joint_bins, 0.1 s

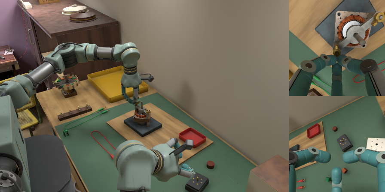R joints 56 57 -21 128 -142 104 -30, 519 -270 228, 71 34 -62, -34 -61 -72, 24, tips 0 -20 133, 17 10 132, -17 10 132. L joints 105 38 -101 76 -115 111 -86, 584 273 127, 0 0 -100, 6 -100 0, 0, tips 0 9 146, 6 -4 147, -6 -3 146. Torso joints 257. Base. Camera 201 -777 804, 34 79 -51, 91 -41 -4

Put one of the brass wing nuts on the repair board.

128 128 128 128 128 128 128 43 128 128 128 128 128 128 128 128 128 131 127 127 127 129 130 126 1 128 128 128 127 129 127 128 128 128 128 128 128 128
